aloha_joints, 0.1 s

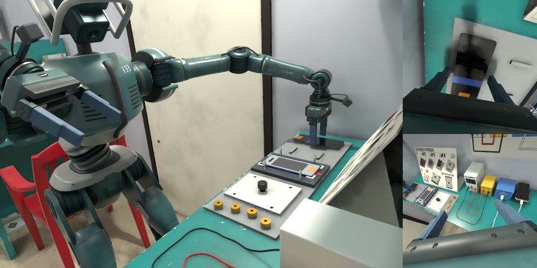R joints 57 62 -16 141 -100 88 33, 395 -195 1112, 70 40 -59, 52 -85 4, 110. L joints 97 62 -118 55 -75 74 -10, 492 564 833, 0 0 -100, -1 -100 0, 86. Torso joints 332. Base. Camera 810 -392 1234, -64 68 -35, 75 65 -10
[1.693, 1.087, -2.058, 0.968, -1.303, 1.298, -0.179, 0.78, 0.990, 1.074, -0.278, 2.458, -1.748, 1.527, 0.581, 1.00, 0.332, 0.000, 0.000, 0.000]

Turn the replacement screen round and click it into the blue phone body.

[1.676, 1.083, -2.056, 0.959, -1.299, 1.283, -0.184, 0.78, 0.989, 1.075, -0.278, 2.458, -1.748, 1.527, 0.580, 1.00, 0.332, 0.000, 0.000, 0.000]
